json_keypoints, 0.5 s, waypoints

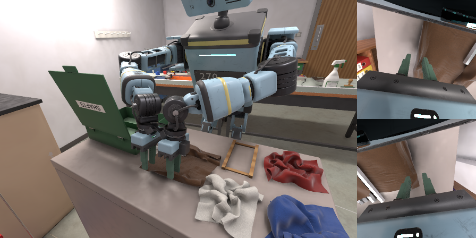R 613 -93 37, 18 0 -98, 98 0 18, 30. L 610 6 37, 17 0 -99, -98 1 -17, 30. Base. Camera 946 226 420, -78 -44 -44, -47 88 -5
{"right": {"points": [591.7, -93.1, 155.3, 588.1, -93.2, 32.8, 637.4, -93.4, 41.6]}, "left": {"points": [589.5, 6.6, 155.3, 585.5, 6.7, 32.8, 634.8, 6.1, 41.4]}, "base": [0.0, 0.0, 0.000]}

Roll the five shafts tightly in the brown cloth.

{"right": {"points": [557.9, -84.5, 190.3, 540.3, -84.2, 68.2, 597.2, -84.4, 73.4]}, "left": {"points": [557.8, 21.6, 189.9, 539.4, 21.6, 67.9, 596.3, 20.9, 72.7]}, "base": [-0.1, 0.0, 0.000]}
